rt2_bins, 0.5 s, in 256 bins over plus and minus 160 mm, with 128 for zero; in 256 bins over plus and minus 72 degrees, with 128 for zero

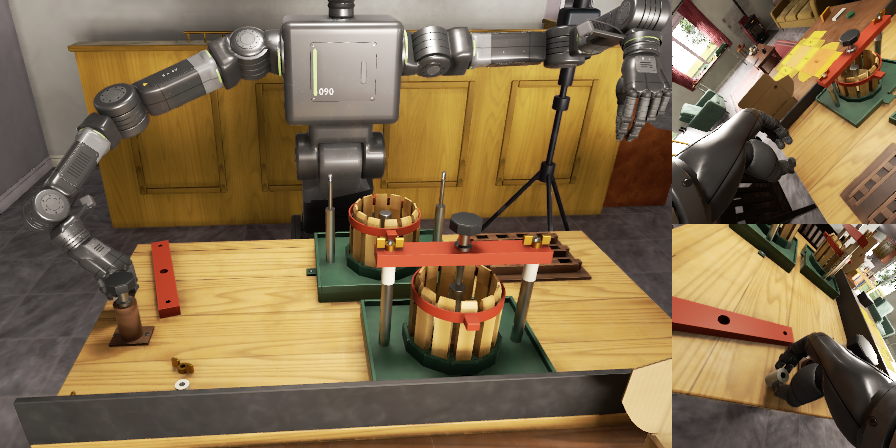R 411 -495 33, 0 0 -100, 24 97 0, 18, tips 15 29 124, 23 61 126, 6 62 125, -10 40 66, -22 39 60. L 418 505 371, 0 0 -100, -96 26 0, 19, tips 15 -29 125, 24 -64 126, 7 -64 126, -10 -40 66, -21 -39 60. Base. Camera 1340 -110 674, -88 7 -46, 7 100 0

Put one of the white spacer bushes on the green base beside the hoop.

0 128 129 145 128 128 128 253 128 133 127 128 125 127 128 125 127 128 128 124 129 128 124 128 128 128 128 128 128 203 128 128 128 128 128 128 128 128 128 128 128 128 128 128 128 128 128 128
